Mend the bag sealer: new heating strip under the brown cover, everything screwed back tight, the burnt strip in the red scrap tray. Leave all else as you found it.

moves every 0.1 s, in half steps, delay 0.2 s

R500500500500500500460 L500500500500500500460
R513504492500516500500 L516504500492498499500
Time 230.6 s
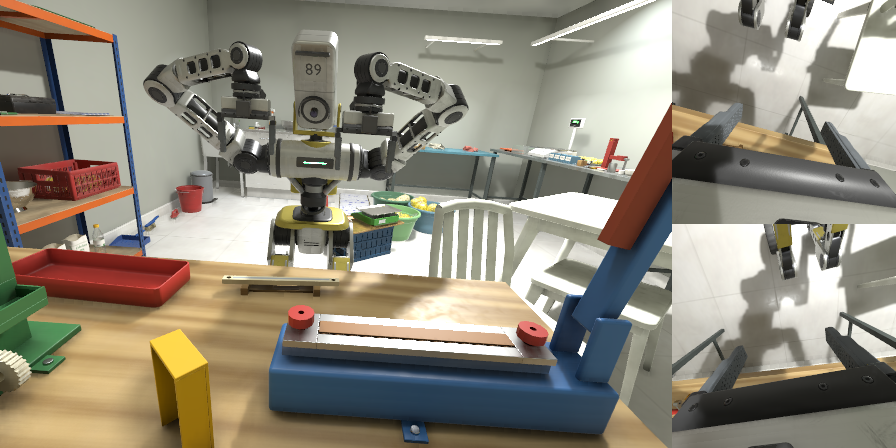C518 R448525461499600500600501505110e385486491 L521529441500600500600500505110e579487481

R535508481500540500500 L544512500478496499500
R552512473500556500500 L572518502464494497500
R554514471500560500500e553466485 L589522500456494496500
R553516471500560500500e556466490 L587522502456494496500
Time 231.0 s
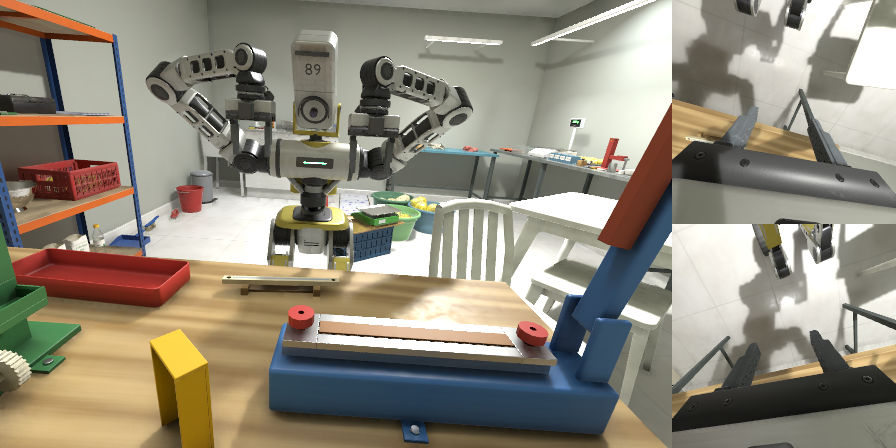C518 R453526458499600500599501486070e388484490 L527530441501599489600500507070e584488485

R555514469500562500500e558470488 L574518502462494499500
R555514469500562498500e555480481 L548510501474496498500
R553514469500562498500e551492471 L520504501
R553514471500562500500e552494473 L504502501
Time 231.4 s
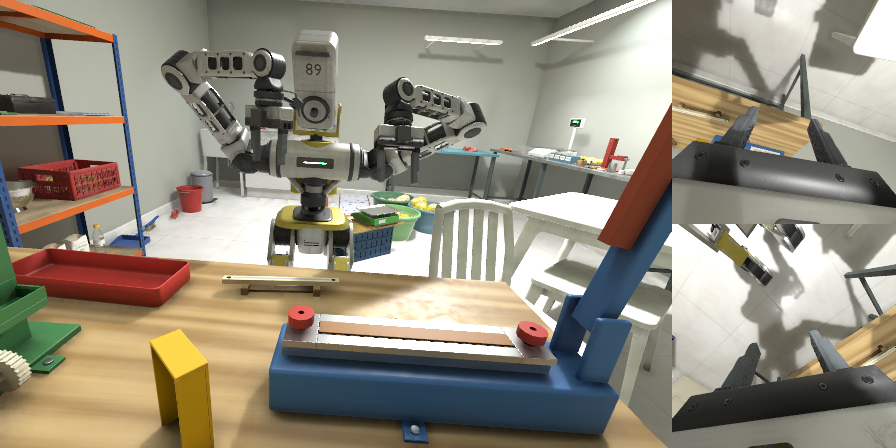C518 R465529451499600500583501444070e400477486 L544534441504592460599501511070e602496499

R554514471500562500500e557490482
R554514471498562500500e560486488 L500500500500500500500
R553514469498560500500e562488488
R553514469500560500500e564492491
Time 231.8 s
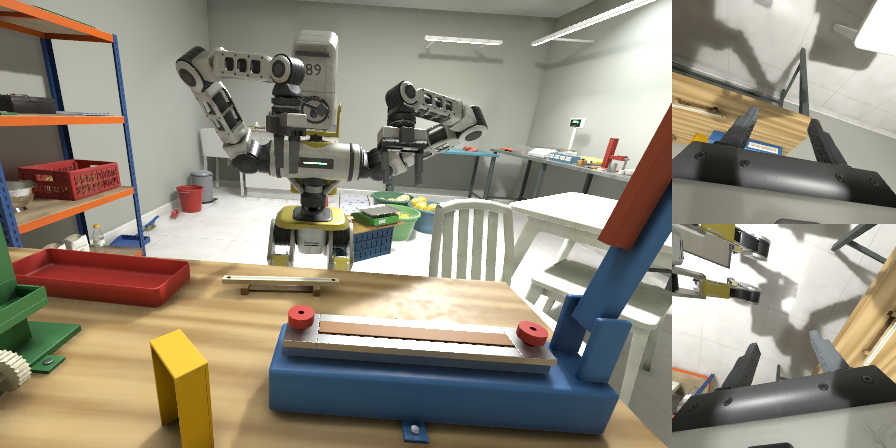C518 R477532445499600501549501413070e412475481 L546535441505591458599500511070e604498501

R553514471500560498500e564496491
R539510479500544498500
R518506490498520500500
hold
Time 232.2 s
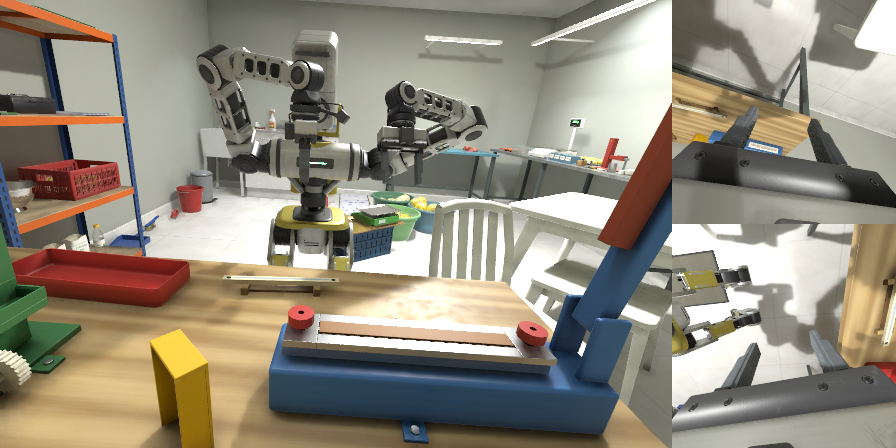C518 R488535439500600500507500400070e426474479 L545535441505591458599500511070e604498501

hold
hold
B504500503
B514500509
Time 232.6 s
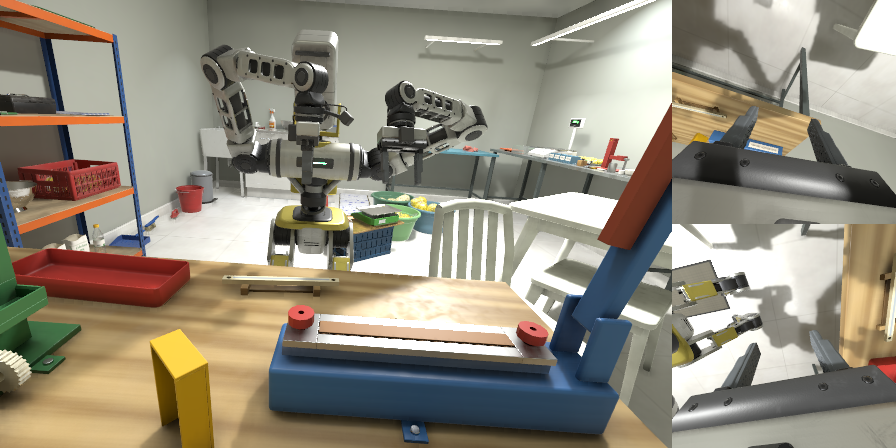C518 R489536438500600500503500400070e429473479 L545535441505591458599500511070e604497501

R500500498 B529500518
B542501527
L502502498 B552502534
B559502539
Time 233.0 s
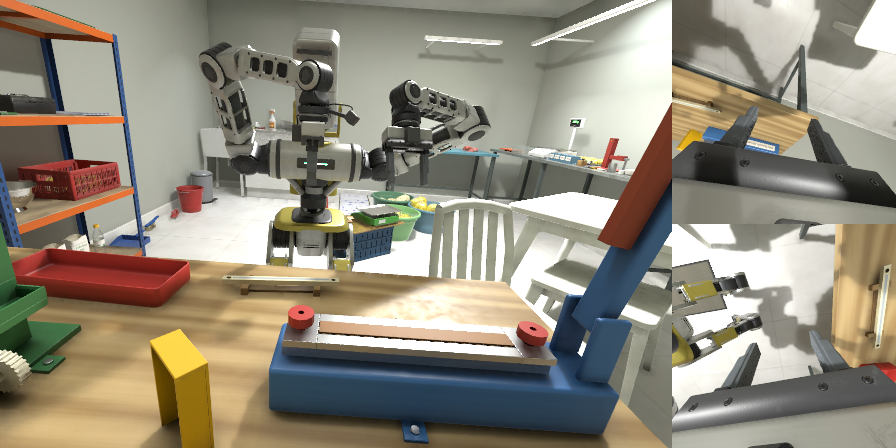C518 R493535431500600499507499400070e431473471 L549534436506591458599500515070e605498498

B562502540
B561502539
B556502537
B547502532
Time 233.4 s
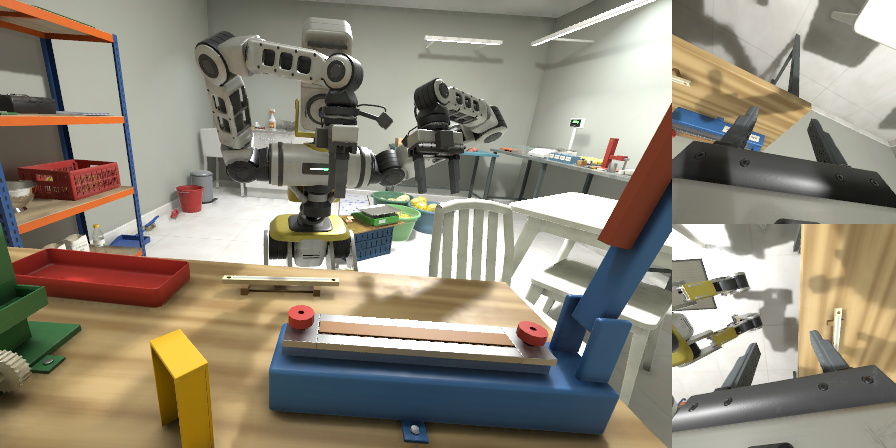C518 R507536406500600500518500402070e441473441 L563535418511591459597500526070e611498488

B536501524
B523501515
L498498500 B510500506
B509500493
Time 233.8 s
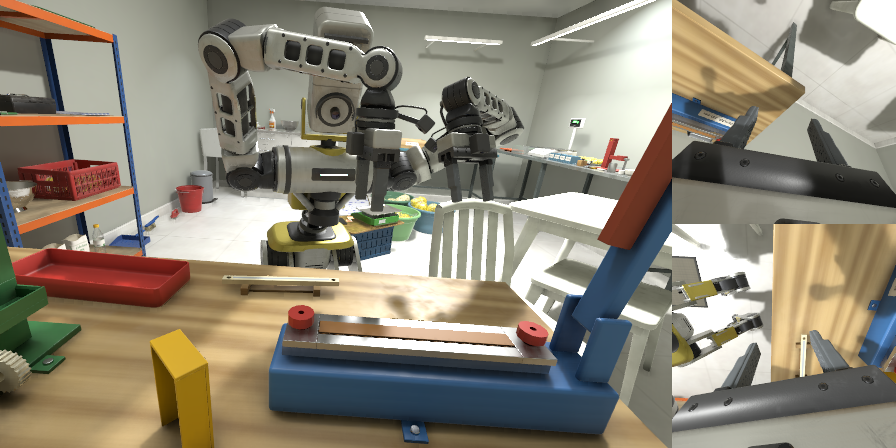C518 R521536389500600500526500404070e452473416 L575535406514591460594500534070e617498479

B519499478
R499502496 B535499464
B549498452
L498502498 B557498444
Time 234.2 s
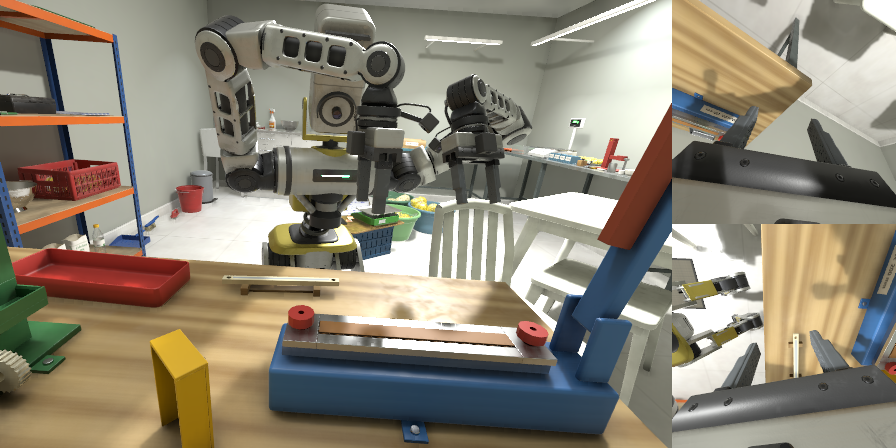C518 R519535383500600499523499403070e453473411 L574534397513590459595500531070e619498471

B561497440
B560497441
B554497446
B544498456
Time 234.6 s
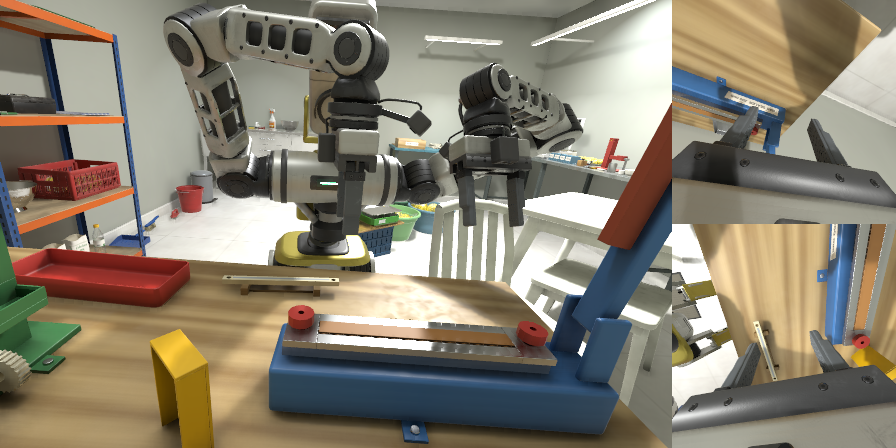C518 R507536356500600500506500400070e447473397 L563535361506591458599500515070e620497429

B532499468
R502498502500500500500 L502498502 B517499482
hold
hold
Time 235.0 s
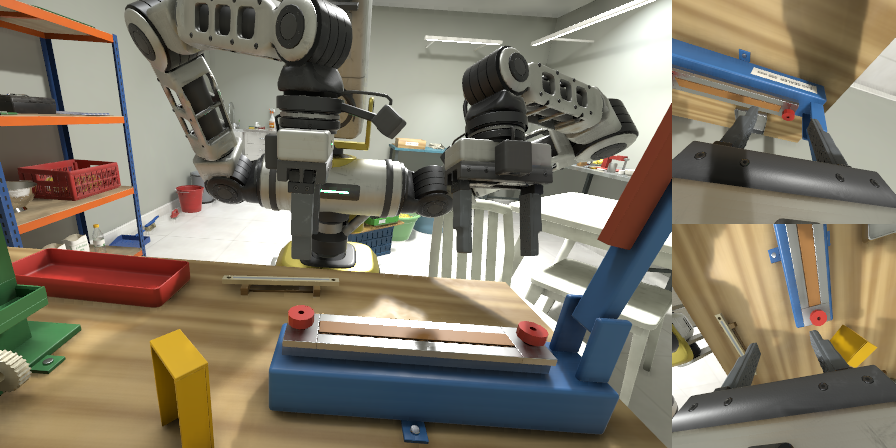C518 R495536339500600500494500400070e440473385 L552535337501591458600500503070e616497393

hold
hold
hold
hold
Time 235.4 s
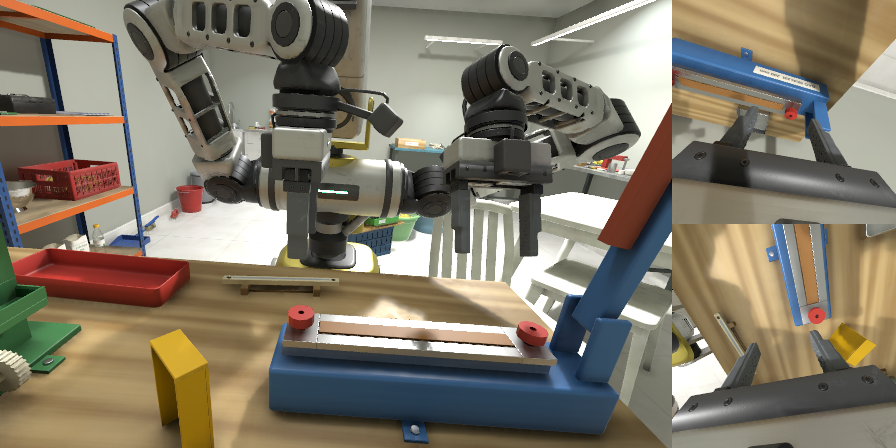C518 R495536339500600500494500400070e439473385 L552535337501591458600500502070e615497391

R502514482500500500470 L507512481500500500470
R504528460 L516526460
R504540442 L522540441
R505544436500502500500 L525546435
R505544448 L520544446
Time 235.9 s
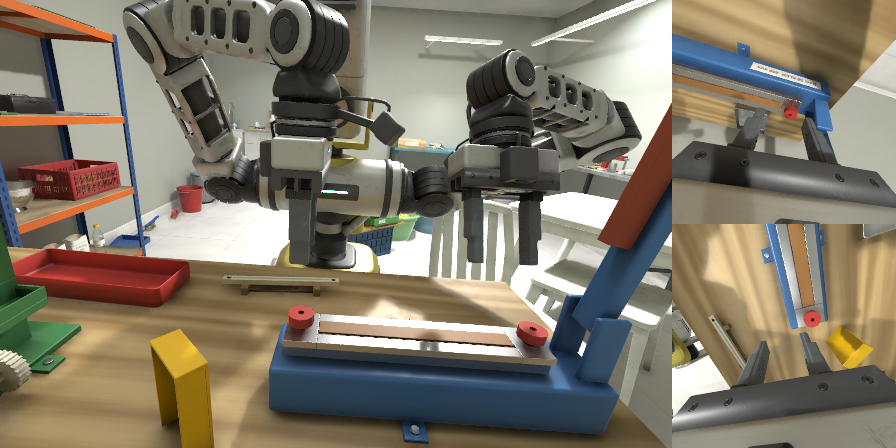C518 R495538335500600500494500400040e440475381 L553537333501591458600500502040e616499390

R502542468 L513540465
R500536486 L506534485
R501530496e492518485 L501532496e502506498
R502520500 L500520500
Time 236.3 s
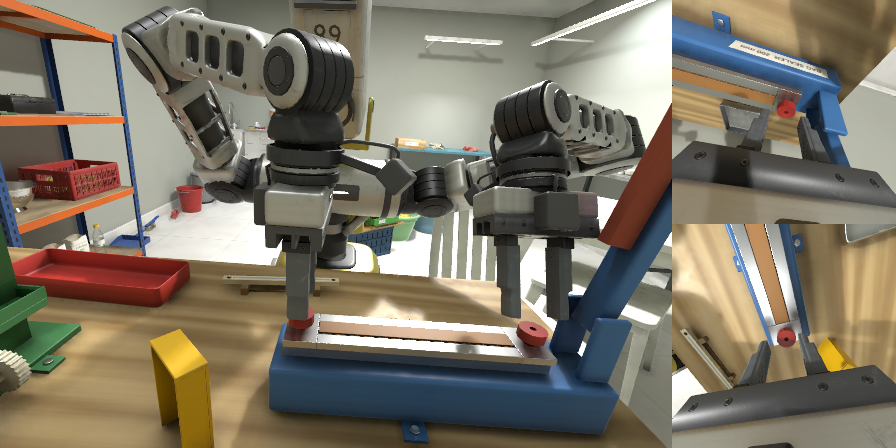C518 R496548325500600500493500400040e444482373 L558546322501591458600500502040e616504386

hold
L500500500
R500500500500500500460 L500500500500500500460
hold
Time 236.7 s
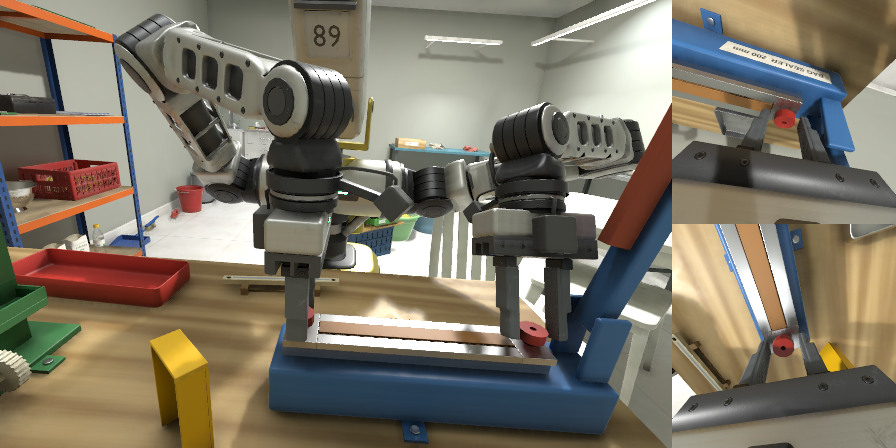C518 R496552324500600500493500400040e443485371 L558551321501591458600500502040e616505386

hold
hold
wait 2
R498500498500476500500 L500500500500478500500
R498500498500450500500 L500500500500450500500
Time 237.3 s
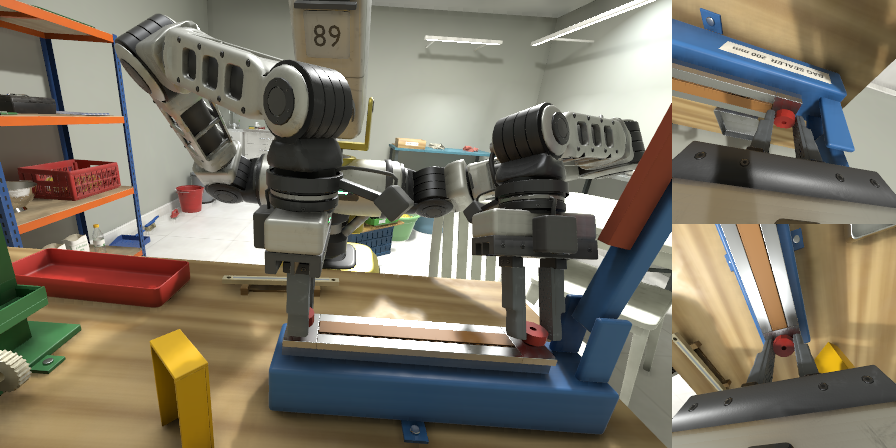C518 R496552324500600500493500400027e443485371 L558551321501591458600500502027e616505386

R498500498498420500500 L502500500500420500500e450458467
R498500498498398500500 L502500500500398500500
R498500498498384498500e480522483 L502500500500384500500
R498500498498380498500 L500500502500380500500
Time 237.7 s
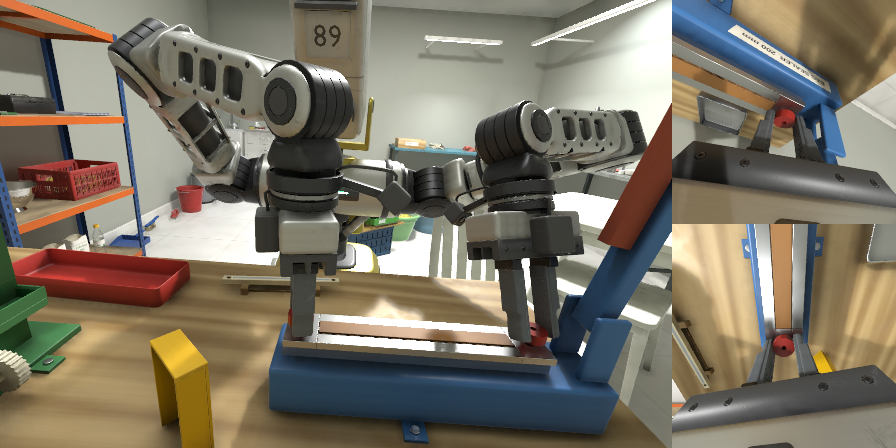C518 R497552324500600500527500404027e441487369 L558551321515591460594500535027e611500382

R498500498498378498500 L500500502500378500500e422476455
R498500498498378498500 L498500502500378500500
R498500498498382498500e486524488 L498500502500382500500
R498500498498388498500 L496500499500390500500
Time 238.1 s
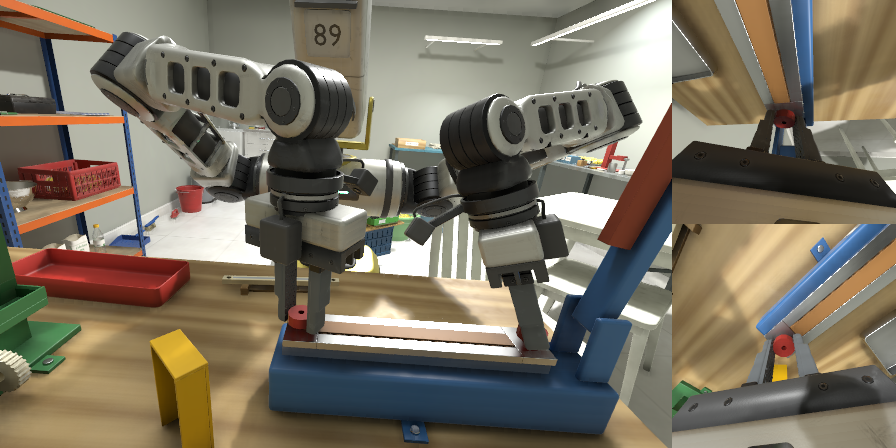C518 R497552324500600501591501459027e438492366 L559551322540591486533500594027e595493372

R498500498498408498500 L496500499500410500500
R498500498498438498510 L496500497500438500510e480504487
R498500498498488498509 L497500495500488500509
R498500498500536498500e501488506 L499500496500536500500
